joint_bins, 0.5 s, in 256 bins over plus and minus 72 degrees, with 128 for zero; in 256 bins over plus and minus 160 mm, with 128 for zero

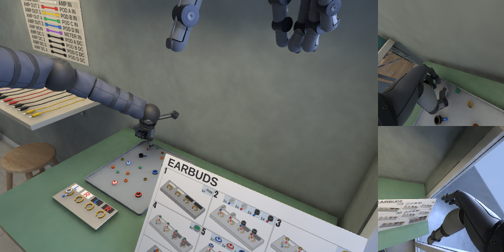R joints 120 33 -75 104 87 -103 69, 480 -100 582, 0 0 -100, 100 0 0, 96, tips 15 -12 123, 21 106 124, 4 106 125, -13 107 122, -28 104 102. L joints 57 51 -88 55 46 -69 113, 541 569 25, 0 -1 -100, 0 -100 1, 9, tips 18 -30 107, 18 -64 108, 6 -43 74, -10 -40 66, -22 -39 59. Torso joints 780. Base. Camera 350 -301 618, 34 80 -49, 93 -37 6

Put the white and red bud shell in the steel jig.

128 128 128 128 128 128 128 255 128 128 128 128 128 128 128 128 128 128 128 128 128 128 128 127 127 128 125 128 129 128 24 128 128 128 128 128 128 128 128 128 128 128 128 128 128 128 128 128 128 128
